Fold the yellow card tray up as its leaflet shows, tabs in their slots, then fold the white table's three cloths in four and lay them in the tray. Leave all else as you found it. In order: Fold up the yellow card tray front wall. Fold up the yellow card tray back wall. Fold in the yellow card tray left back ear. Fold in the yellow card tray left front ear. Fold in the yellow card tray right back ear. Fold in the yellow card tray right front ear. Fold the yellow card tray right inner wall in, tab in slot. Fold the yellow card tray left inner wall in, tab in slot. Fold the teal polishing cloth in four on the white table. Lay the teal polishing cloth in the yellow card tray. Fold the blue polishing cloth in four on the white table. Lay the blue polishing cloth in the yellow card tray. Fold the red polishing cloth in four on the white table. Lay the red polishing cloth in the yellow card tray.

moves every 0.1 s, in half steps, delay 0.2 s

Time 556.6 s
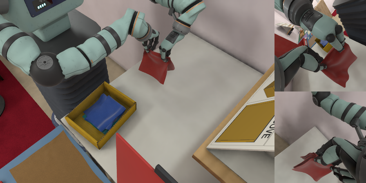C555 R512654409499600500573500568000t511527604i518540605m504540606e440611344 L526654395500600500568500573000t514471605i518458605m504459606e519633475

hold
hold
hold
hold
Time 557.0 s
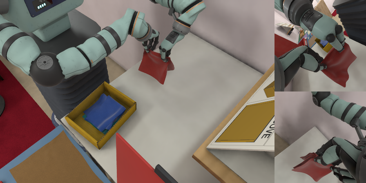C555 R512654409499600500573500568000t511527604i518540605m504540606e440611344 L526654395500600500568500573000t514471605i518458605m504459606e519633475

hold
hold
R474492491498498501500 L475492490497498503500
R452488481495498504500 L454486481495498504500
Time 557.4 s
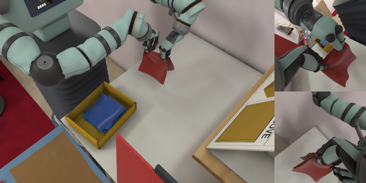C555 R512654409499600500573500568000t511527604i518540605m504540606e440611344 L526654395500600500568500573000t514471605i518458605m504459606e519633475

R444486475494496505500 L446484478495498504500
R444486475494496505500 L446484478494496505500
R446486478495496507500 L447486480494496505500
R449486478495496507500 L449486481494496505500e484518485
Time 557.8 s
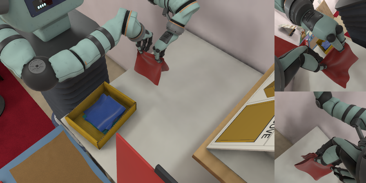C555 R504652405498600497572504570000t511527604i518539605m504540606e436610338 L519652392498600497567503574000t514471605i518458605m504459606e518634474

R446486478495496507500 L447486480494496505500
R445486477495496507500 L447486480494496505500
R445486477494496505500 L447486480494498505500
R448488477494498505500 L449488478494498505500
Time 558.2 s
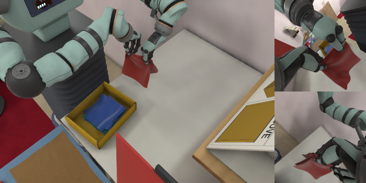C555 R493649400494600493569509571000t511527604i518539605m504540606e431606331 L507649388494600493564509576000t514471605i518458605m504459606e515638471

R456492472494498508500 L456490472492498507500
R464494465492498509500 L464494465492498507500e478520469
R467494462492498509500 L467496462490500506500
R468496461492500509500 L468496461490500506500
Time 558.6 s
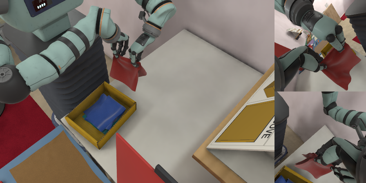C555 R482647394490599489567515572000t511527604i518539605m504540606e425602324 L497647382490599488562516577000t514471605i518458605m504459606e512641468

R469496461489500509500 L470496463491498508500
R467496462489498509500 L468496464491498508500
R467496465491498508500 L468496464490498506500
R467496462491500508500 L467496462490498506500e471516470
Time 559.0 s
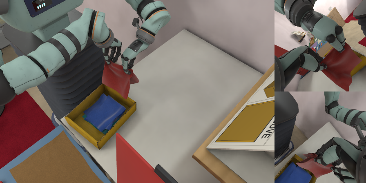C555 R475647385484597482566524571000t511527604i518539605m504540606e420597320 L490647373484597481560524576000t514471605i518458605m504459606e507644461

R467496462492500509500 L467496462490500506500e468516470
R467496462492500509500 L468496464490500506500
R470498465491500508500 L470498465491498508500
R472502468491500508500 L472500468491498505500
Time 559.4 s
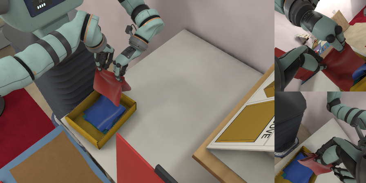C555 R468647377478595476563533570000t511527604i518539605m504540606e414593316 L484647365479594474558533574000t514471605i518458605m504459606e501648455

R474502470491500508500 L474502470491500505500e485504483
R474502470492500507500 L474502470491500505500e497498487
R474504470492500507500 L474502470491500505500e504494489
R472504468492500507500 L474502470492500507500e504492489
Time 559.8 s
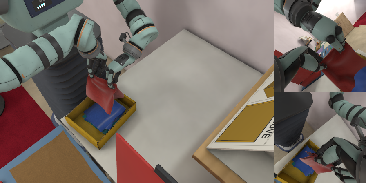C555 R462647369473591470561541568000t511527604i518539605m504540606e409590314 L478647357475591468556541572000t514471605i518458605m504459606e496650450

R472502468492500507500 L474504470492500507500e504492489
R472502468491500508500 L472502468491500505500e505492488
R474502470491500508500 L472502468491500505500e504492486
R475504471492500507500 L475504471492500507500e502492487
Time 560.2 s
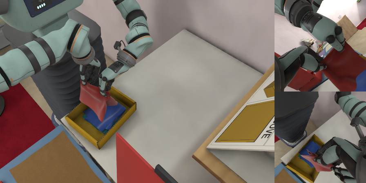C555 R457648362468588465559547565000t511527604i518539605m504540606e404588312 L472648350470588463554547569000t514471605i518458605m504459606e496648448

R476510476494500505500 L476508476494500505500e505492490
R479516479495500504500 L479514479493498504500e505492493
R482516479495500504500 L483518480494498502500e505494493
R483516480494500505500 L484518482495500504500e503492492
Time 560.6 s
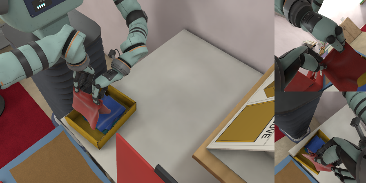C555 R452650356464584460557553563000t511527604i518539605m504540606e400587310 L467650343466585458552553567000t514471605i518458605m504459606e497647445

R481518482494500505500 L481516482495500504500e504492489
R483516483 L483514483494500502500e502492490
R488510489498500501500 L488510489e502496493
hold
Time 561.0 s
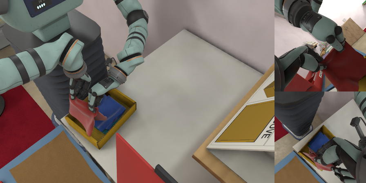C555 R448654351461582457555558561000t511527604i518539605m504540606e398589310 L464654339464582455550558565000t514471605i518458605m504459606e498645443

hold
hold
hold
hold
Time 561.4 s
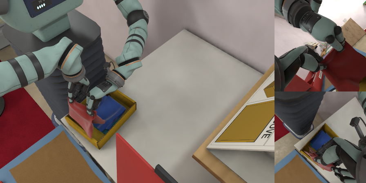C555 R447655349460581457554559560000t511527604i518539605m504540606e397590310 L462655337464581453550559564000t514471605i518458605m504459606e498645443

hold
hold
hold
hold
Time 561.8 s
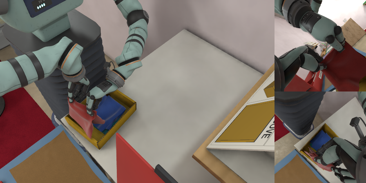C555 R447655350460581457554559560000t511527604i518539605m504540606e397590310 L462655338464581454550559564000t514471605i518458605m504459606e498645443

hold
hold
hold
hold
